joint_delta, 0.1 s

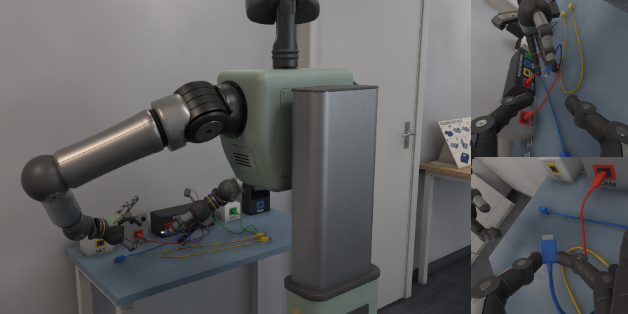R joints 29 28 -51 91 -40 -9 162, 539 62 865, 27 81 -52, 65 -55 -52, 12, tips 0 -16 143, 23 87 141, 0 14 145, -23 78 145. L joints 44 64 -80 91 -14 38 77, 519 191 899, 25 -91 -34, -61 13 -78, 35, tips 0 27 144, 23 -102 129, 0 -26 146, -23 -102 129. Torso joints 798. Base. Camera -818 795 1423, 79 -58 -20, -59 -80 -1

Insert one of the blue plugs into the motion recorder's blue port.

R439509555552543379474488t500536477i500501500m500451460r500500500 L438543540568568415609501t500501500i500500501m500500500r500500500 B500500500
